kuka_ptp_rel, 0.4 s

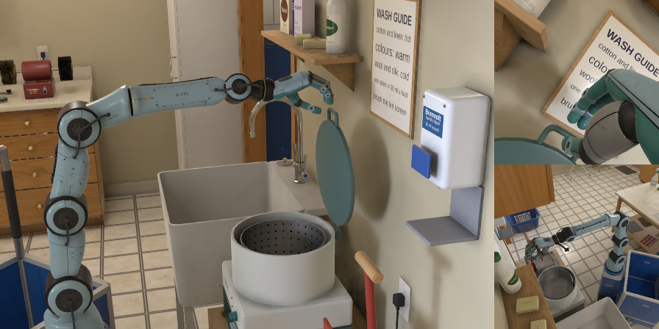R joints -48 5 0 83 -21 9 22, 760 573 763, 52 52 -68, 49 48 73, 20, tips 18 37 148, 25 74 149, 5 75 149, -15 75 145, -33 78 130. Camera 1566 -1027 1210, -52 78 -33, 84 55 -3

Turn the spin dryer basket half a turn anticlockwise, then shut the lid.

PTP_REL {A1 0.01, A2 1.52, A3 -1.26, A4 1.00, A5 -15.93, A6 -2.28, A7 15.75}
